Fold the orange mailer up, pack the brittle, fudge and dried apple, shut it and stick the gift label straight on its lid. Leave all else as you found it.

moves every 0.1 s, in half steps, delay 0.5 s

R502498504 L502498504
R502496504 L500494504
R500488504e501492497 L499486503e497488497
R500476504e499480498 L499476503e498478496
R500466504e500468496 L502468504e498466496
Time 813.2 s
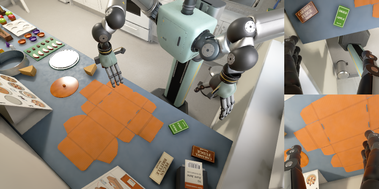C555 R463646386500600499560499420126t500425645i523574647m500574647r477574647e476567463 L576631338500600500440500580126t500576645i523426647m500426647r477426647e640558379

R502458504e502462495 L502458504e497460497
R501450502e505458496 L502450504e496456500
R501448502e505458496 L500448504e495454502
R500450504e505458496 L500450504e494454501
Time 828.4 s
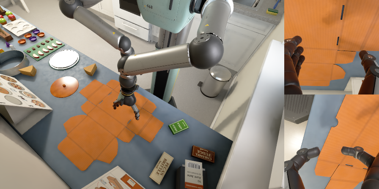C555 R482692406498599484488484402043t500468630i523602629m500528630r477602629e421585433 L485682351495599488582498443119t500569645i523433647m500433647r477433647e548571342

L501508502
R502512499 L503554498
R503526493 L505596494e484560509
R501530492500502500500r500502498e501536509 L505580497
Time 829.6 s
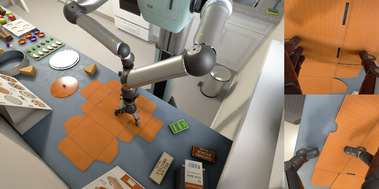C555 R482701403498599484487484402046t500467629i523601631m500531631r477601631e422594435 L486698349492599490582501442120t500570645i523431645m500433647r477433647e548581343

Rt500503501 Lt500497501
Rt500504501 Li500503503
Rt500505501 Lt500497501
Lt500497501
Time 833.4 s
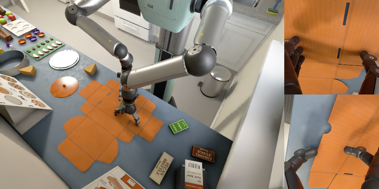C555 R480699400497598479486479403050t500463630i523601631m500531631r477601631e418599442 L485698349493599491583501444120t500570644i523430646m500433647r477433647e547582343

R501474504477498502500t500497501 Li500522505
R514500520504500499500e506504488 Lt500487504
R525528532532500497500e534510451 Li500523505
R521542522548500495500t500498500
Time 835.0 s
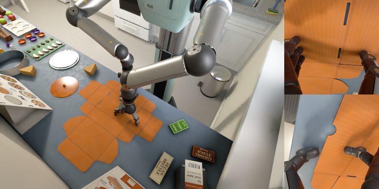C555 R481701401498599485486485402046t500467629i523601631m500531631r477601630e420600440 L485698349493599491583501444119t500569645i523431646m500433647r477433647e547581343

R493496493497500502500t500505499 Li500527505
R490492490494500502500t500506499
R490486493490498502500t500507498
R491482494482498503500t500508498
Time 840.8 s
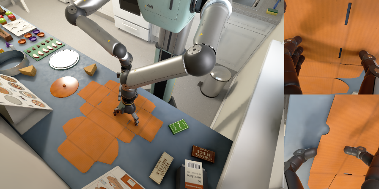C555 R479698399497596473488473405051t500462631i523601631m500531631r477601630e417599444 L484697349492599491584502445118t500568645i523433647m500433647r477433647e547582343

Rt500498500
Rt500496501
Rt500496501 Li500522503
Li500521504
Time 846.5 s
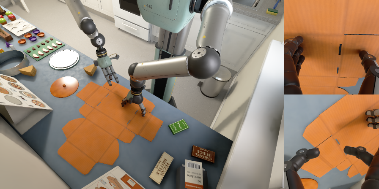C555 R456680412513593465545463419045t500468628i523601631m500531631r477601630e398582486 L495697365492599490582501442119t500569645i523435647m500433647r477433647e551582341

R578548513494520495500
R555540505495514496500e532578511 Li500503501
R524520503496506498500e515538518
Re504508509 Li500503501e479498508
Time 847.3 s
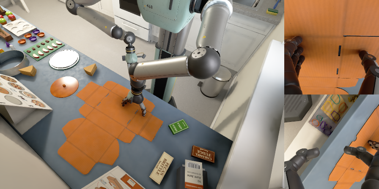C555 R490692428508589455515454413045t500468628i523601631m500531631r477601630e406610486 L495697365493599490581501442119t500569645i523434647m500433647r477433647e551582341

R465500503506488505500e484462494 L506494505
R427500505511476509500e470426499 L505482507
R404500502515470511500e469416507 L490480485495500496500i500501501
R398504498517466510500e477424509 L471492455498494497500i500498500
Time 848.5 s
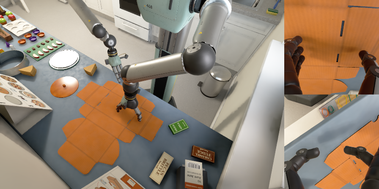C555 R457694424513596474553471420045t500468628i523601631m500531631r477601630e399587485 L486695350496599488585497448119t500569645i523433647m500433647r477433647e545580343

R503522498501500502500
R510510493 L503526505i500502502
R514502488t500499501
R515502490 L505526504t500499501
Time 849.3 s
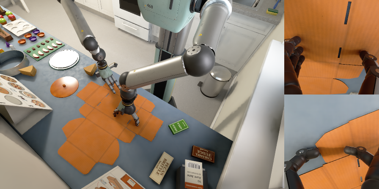C555 R449701413510599489568485428046t500467628i523601631m500531631r477601630e402588468 L484698348493599491586501448120t500570644i523433646m500433647r477433647e547582343

Lt500497502
R506506498
R509506496
R511506495 Lt500497501
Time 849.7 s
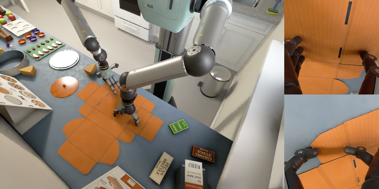C555 R450701412510599489568485428047t500466628i523601631m500531631r477601630e403588466 L484698348493599491586502448120t500570645i523433646m500433647r477433647e547582343

hold
Li500500502
Rt500501502 Lt500496501
L505528504t500497500
R507500495498500497500 Lt500497500i500501501
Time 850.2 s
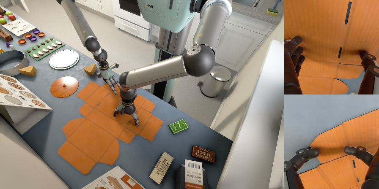C555 R451701411510599489568485428045t500468629i523601631m500531631r477601630e403588465 L484697348493599491586501448120t500570645i523433647m500433647r477433647e547582343

R514494492497500495500
R514488492493500493500 Li500501500
R508482497489500491500
R501478502485500486500t500499499
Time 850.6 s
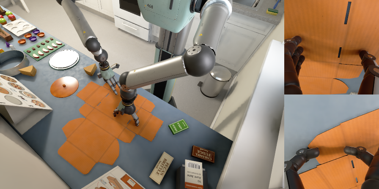C555 R451701411510599489568485428045t500468629i523601631m500531631r477601630e403588465 L485697348493599491586501448119t500569645i523432647m500433647r477433647e547582343

R498478501482500481500
R500476503481500479500e483490573 Li500502501
R501476502481500479500
R503474498479500481500 Lt500496501
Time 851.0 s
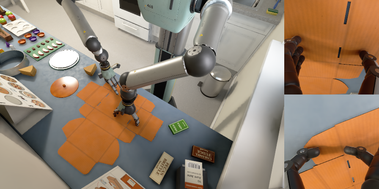C555 R454699410513598486568481429045t500468630i523601631m500531631r477601630e402588468 L485698348493599492586501448119t500569645i523432647m500433647r477433647e547582343

R503472498479502481500
R503476498484500484500 Lt500496502
hold
Li500502502
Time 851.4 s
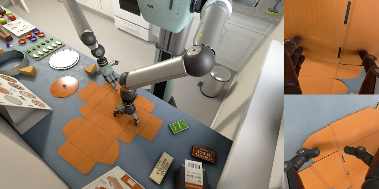C555 R454693410525593473564463433045t500468630i523601631m500531631r477601630e399586483 L485698348493599491586501448120t500570644i523432646m500433647r477433647e547582343

Li500502502
hold
R500500500 Lt500495501
hold
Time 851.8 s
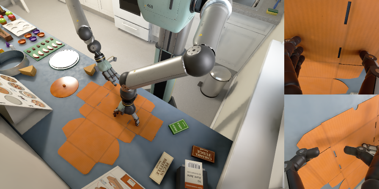C555 R455688409536585461559447438046t500467630i523601631m500531631r477601630e398586493 L484698348493599491586501448120t500570645i523432646m500433647r477433647e547582343

R497500500
Li500503502
hold
Lt500495502
hold
R498502501501500502500
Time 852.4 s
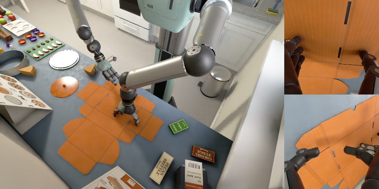C555 R455688409536585461559447438046t500467630i523601631m500531631r477601630e398586493 L485698348493599491586501448119t500569645i523432646m500433647r477433647e547582343

R485508510510496510500
R472514520519492521500
R468522520523490525500 Li500504502
R471530518524490527500
R479538512526490526500e512500413
R486540505525492524500e515504411
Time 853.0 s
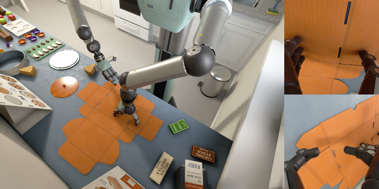C555 R454689410535586463559449438046t500467629i523601631m500531631r477601630e398586492 L485698348493599491586501448119t500569645i523432646m500433647r477433647e547582343

R494536502514494517500e515510438
R502526499
R509514496
R514506492 Lt500494501
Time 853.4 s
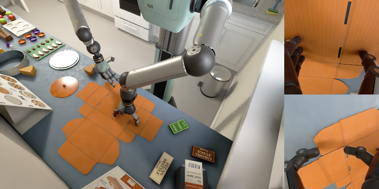C555 R447694415520596480571472436046t500467629i523601631m500531631r477601630e399585479 L484698348493599491586501448119t500569645i523432646m500433647r477433647e547582343

R518504487
R520502486
R513502491
Rt500502500
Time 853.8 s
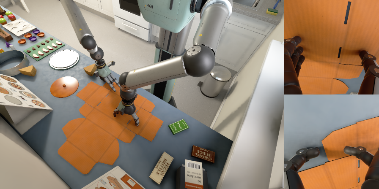C555 R446701415512599489576484436046t500468629i523601631m500531631r477601630e401587470 L484698348493599491586501448119t500569645i523432646m500433647r477433647e547582343

Rt500504500 Lt500494502i500505502
Rt500505500
R507502495
R508498494498500497500t500506500
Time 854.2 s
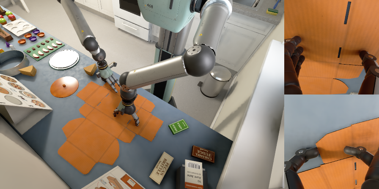C555 R449701413511599490576485436049t500464629i523601631m500531631r477601630e402587467 L485698348493599491586501448119t500569645i523432646m500433647r477433647e547582343

R511492492495500493500t500507500
R511486495492500489500
R509480496488500484500t500509498
R509476496486502480500t500510497 Lt500493503
R509474496482502478500t500511497
R511474495480500475500t500512497
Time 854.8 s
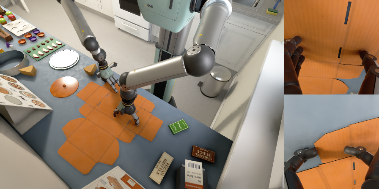C555 R450701413512599489576484437050t500463630i523601631m500531631r477601630e402587468 L484698348493599491585501448120t500570645i523432646m500433647r477433647e547582343

R513472494480500475500t500512496 Lt500492502
R515470490480500475500t500512497 Li500504503
R516470488481500477500t500512497
R515480490486500483500t500511499
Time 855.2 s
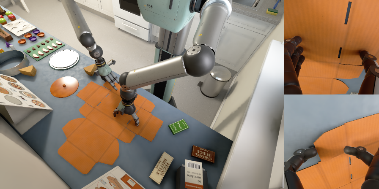C555 R449696413523595480573469439050t500463630i523601631m500531631r477601630e399586480 L484698348493599491585501448120t500570645i523433646m500433647r477433647e547582343

R512494489
Rt500505502 Li500505502
Rt500501504
Rt500498505
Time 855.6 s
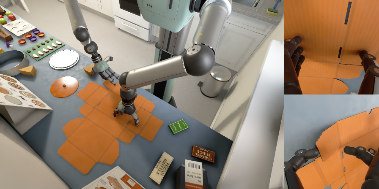C555 R450690413538587468567451444045t500468627i523601631m500531631r477601630e398585493 L484697348493599491585501448119t500569645i523432647m500433647r477433647e547582343

Rt500496506 Lt500493501i500505501
R504506492501500502500t500494506
R491520501510500515500t500493506e499494467 Lt500492501
R479536508521500527500t500494505
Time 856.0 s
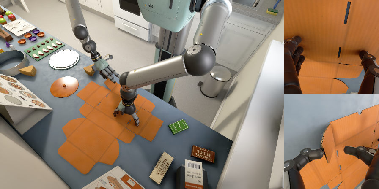C555 R451689413540585466565448445037t500476625i523601631m500531631r477601630e398585495 L485697348493599491585501448119t500569645i523432647m500433647r477433647e547582343

R483546504529500534500
R497548500531500537500t500498500 Lt500492502i500506503
R513534491520500528500t500499498
R523516484510502515500t500499498 Li500507503
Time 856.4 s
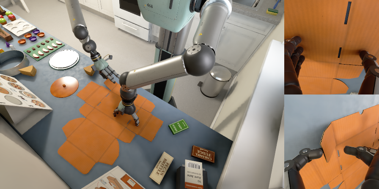C555 R449690414536588470567453443042t500471629i523601631m500531631r477601630e398585492 L484698348493599491585501448120t500570644i523432646m500433647r477433647e547582343

R527502483502522503500 Lt500493503
R527496483496540498500
R516498491498530497500 Li500508503
R504498495499512498500
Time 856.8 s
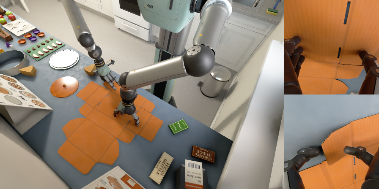C555 R448700414515598488575481437045t500468630i523601631m500531631r477601630e401587472 L485698348493599491585501448119t500569644i523431646m500433647r477433647e547582343

hold
R500500500 Lt500492502
R502500499500506500500e499494496
R505500494499538498500
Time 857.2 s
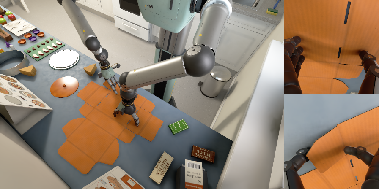C555 R453700411512598485561481423046t500467629i523601631m500531631r477601630e402590469 L485698348493599491585501448119t500569645i523432646m500433647r477433647e547582343

R509500489497570500500 Li500508503
R514500488496578501500
R518496485494572499500e510520483
R525494483492554499500 Li500508504
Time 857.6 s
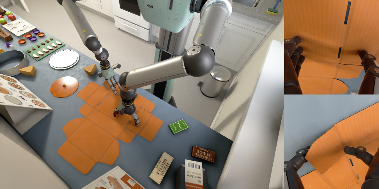C555 R453700410511598484558481421046t500467629i523601631m500531631r477601630e402589468 L485698348493599491585501448119t500569645i523432646m500433647r477433647e547582343

R531494481490538500500
R538492478490520500500
R544488472487506499500
R551482469483494500500 Li500509503
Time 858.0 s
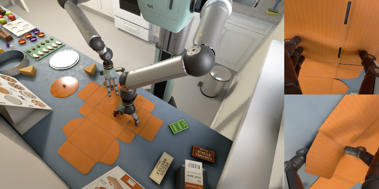C555 R456700408502597478511478403046t500467629i523601631m500531631r477601630e404594467 L485698348493599491585501448119t500569645i523432646m500433647r477433647e547582343

R552476466477488499500t500507498e504504492 Li500506502
R540470467474486498500t500511497 Lt500495501i500502501
R526468467474486498500t500515497 Lt500497501i500499500
R516476474482492498500t500518496 Li500495500
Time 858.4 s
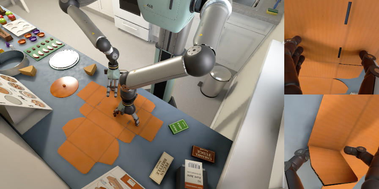C555 R462698404498596470494470405051t500462630i523601631m500531631r477601630e406598463 L484697348493599492585502447118t500568645i523435648m500433647r477433647e547582343

Rt500519496 Lt500499500i500492499
Rt500521495 Lt500499500i500490499
Rt500522494 Lt500500499i500488499
R506490481496500498500t500523494 Li500486499
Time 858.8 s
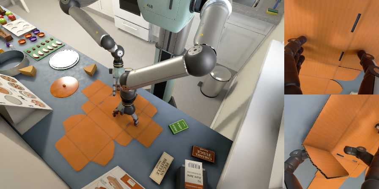C555 R469693400501590456504456410057t500456631i523601631m500531631r477601630e405598466 L484697348492599492585503448115t500565646i523443649m500433647r477433647e548582343

R504482478496490498500t500524494 Lt500501500i500484498
R501476480499478498500t500520495 Lt500500501i500491498
R498472477500472500500 Lt500498501i500499500
R496472471502470499500t500514496 Li500501500
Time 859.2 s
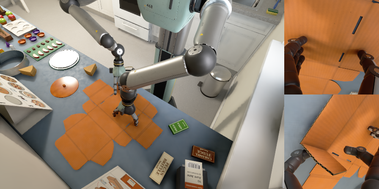C555 R470692400502589454506454411055t500458632i523601631m500531631r477601630e405598467 L484697348492599492585502448115t500565646i523443648m500433647r477433647e548582343

R496474466503466500500 Lt500498501
R497480465503464500500t500513497e498466480 Li500503501
R495484465503464500500t500512496 Li500504502
R493488463501466502500 Li500505502
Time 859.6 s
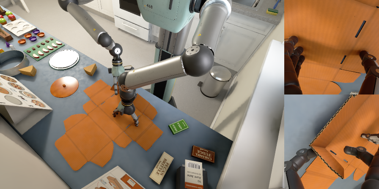C555 R469689398509589455517454413045t500468632i523601631m500531631r477601630e404595468 L484698348494599490585500448120t500570644i523426645m500433647r477433647e546582343

R492494464501466502500 Lt500496502i500506503
R493496466501468502500 Li500508503
R498496472500480500500 Li500509503
R502496479t500511495 Lt500494502i500510503
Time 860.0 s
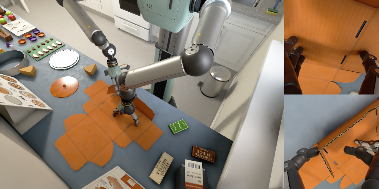C555 R467686394519591462540458419046t500467633i523601631m500531631r477601630e403588466 L484698348493599490585500448120t500571644i523427645m500433647r477433647e546582343

Li500507502m500502500r500501500
Rt500503498 Lt500490503i500508503m500504501r500504501
Rt500499500 Lt500486504i500511504m500506502r500506502
Rt500497501 Lt500487503i500511504r500505501
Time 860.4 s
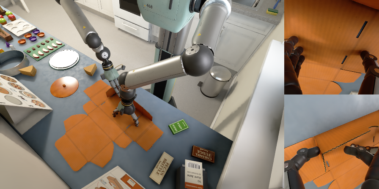C555 R465686390524592469556460427044t500469631i523601631m500531631r477601630e403586462 L484698347493599490586501448122t500572644i523427645m500433647r477433647e546582343

Rt500495501 Lt500488503i500510504
R501502502t500494502 Lr500501500
Rt500493502 Lm500506501
Rt500494502 Lt500490502i500510503m500505501r500499500
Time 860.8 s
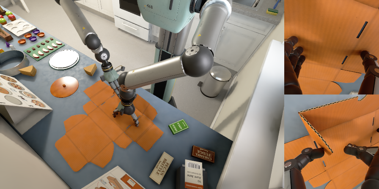C555 R466686388525591468556459428036t500477628i523601631m500531631r477601630e404586462 L484698347494599490586500448121t500571645i523427644m500433647r477436648e546582343

Rt500495501
Rt500496501 Lt500491502m500504501r500498500
Lt500492502i500509503m500503501r500498499
Rt500498500 Lt500494502i500508503m500502501r500497499
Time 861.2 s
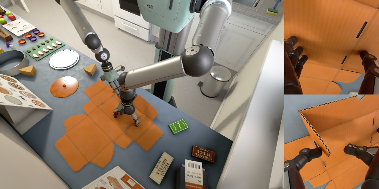C555 R466686389525591468556459428042t500471629i523601631m500531631r477601630e404586462 L484698347494599490586500449121t500571645i523426645m500432647r477439648e546582343

Rt500499500 Lt500495501
Li500507502m500501500
Lt500496501
Rt500501500 Li500506502r500498499
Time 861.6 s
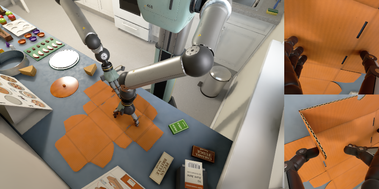C555 R466686389525591468556459428047t500466631i523601631m500531631r477601630e404586462 L484698347493599490586500449120t500571644i523427644m500433647r477437648e546582343

R487494516502494503500 Lr500498500
R466484541509486509500 Lm500500501
R463464551512482514500t500502500e491454511 L509508509t500496502
R477442541514480512500t500502499e497440495 L510484507
R502444528510464517500t500502498e506442471 L508476497497508495500t500497501m500501500
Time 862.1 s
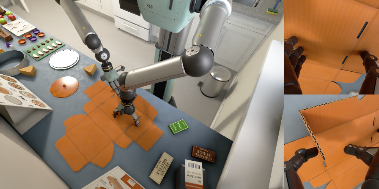C555 R466686389525591468556459428048t500465631i523601631m500531631r477601630e404586462 L484698347493599490586500449121t500572644i523427644m500433646r477435647e546582343

R531468520503440522500e518458443 L504482478496518498500t500500499m500500499
R548494515501424526500 L506498467497524500500t500501500m500499500
R551512513503422525500 L503502463500524500500t500501500m500499500
R551520513505420524500 L500508473500518500500
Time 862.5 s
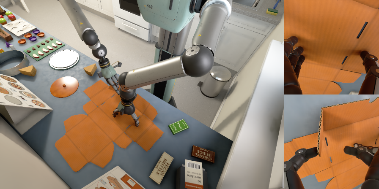C555 R460681397522595476566468432047t500466631i523601631m500531631r477601630e401577465 L484698348494599490586500449120t500570645i523428645m500433647r477433647e546582343

R546524514505420521500e557496414 L502518489
R546524514507420517500e562498417 L501524502
R546524517509420516500e567502421 L502528503
R530532508508442511500e551512444 L502530503497500500500
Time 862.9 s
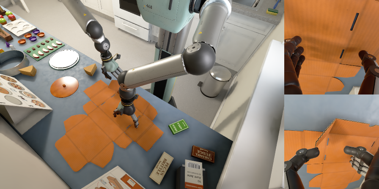C555 R466676401514598487594483469046t500467629i523601631m500531631r477601630e408571451 L485695343494599489578498438119t500569645i523432646m500432647r477433647e547579342

R501542494503476505500e523522477 Li500501502
R482546485e507528495 Li500502502
R478544483e498526501
R475532481 Li500502502e480512509
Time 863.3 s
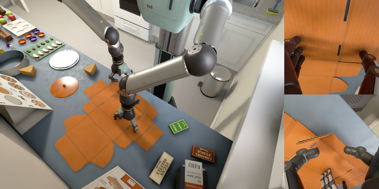C555 R476681404503600497596498529046t500468629i523601631m500531631r477601630e421570433 L485697340493599491574499433120t500569645i523432646m500432647r477433647e548580342

R466512475500504500500 Li500502502
R459494473499510498500
R452484477499518498500 Lt500498500i500502502
R461484486500516500500
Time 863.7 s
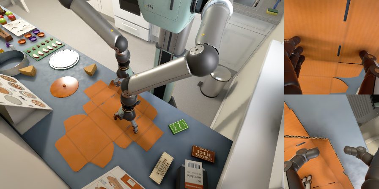C555 R477690403500600500589500546046t500468629i523601631m500531631r477601630e424575429 L485698340492599492574501433120t500570645i523432646m500432647r477433647e548581342

R481492494 Lt500498501
hold
Rm500497499 Li500503502
Rm500496499 Lt500497501
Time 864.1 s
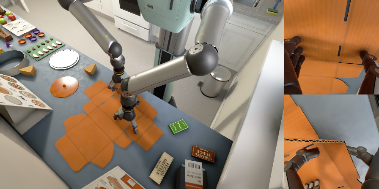C555 R469692398500600500591500541047t500468629i523601631m500532631r477601630e421575433 L485698340491599492574501433120t500570645i523432646m500432647r477433647e548580342

R488500501500518497500
R475498503501544492500m500496498 Li500503503
R473500510501564484500m500495498 L502528506t500497501
R477502516499576478500e449520570
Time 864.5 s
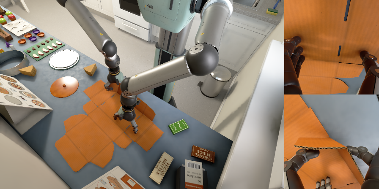C555 R466691397500600500593500536048t500468629i523601631m500533631r477601630e420574433 L485698340491599493574501433120t500570645i523432646m500432647r477433647e548580342

R484504519495572482500 Li500504502
R491502511483560490500m500495498 Lt500497501
R496502508475550496500m500494498 Li500504501
R496502505473546497500r500501499
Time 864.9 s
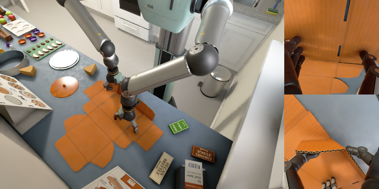C555 R463690397504600500599496516048t500468629i523601631m500533631r477601630e415576440 L485697340491599493574501433120t500569645i523431647m500432647r477433647e548580342

R492504499478540493500r500501499 Li500504501
R482506485485530489500m500499500r500499500
R475508476498518487500m500502501
R474508474515508490500t500499501m500503502r500502498 Lt500496502
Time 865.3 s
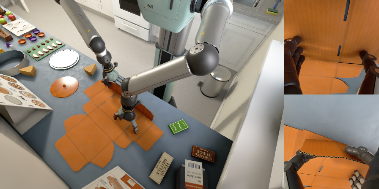C555 R461691400512598488594484469046t500468629i523601631m500532630r477602630e406581454 L485697340491599493574502433120t500570645i523432647m500432647r477433647e548580342

R477510475523504491500m500503501e514492461 Lt500495502
R478512476521502492500m500503501e517496458 Li500504502
R482516478513504494500r500504496e512498472
R486518483504506495500t500501499r500503497e506506488
